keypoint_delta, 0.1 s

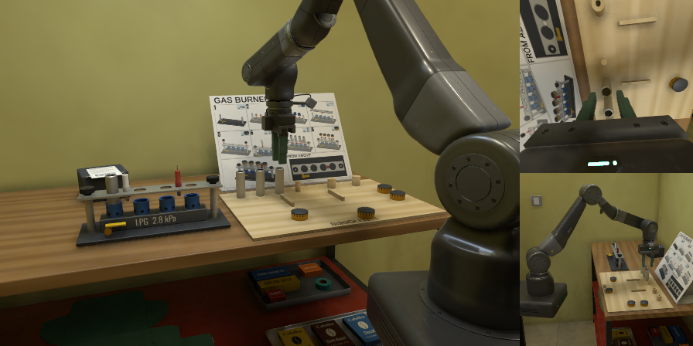R 50 217 1042, 0 100 0, 30 0 -95, 37. Base. Camera 325, 0 24 97, 100 1 0

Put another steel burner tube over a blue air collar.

R500505500 B500500500
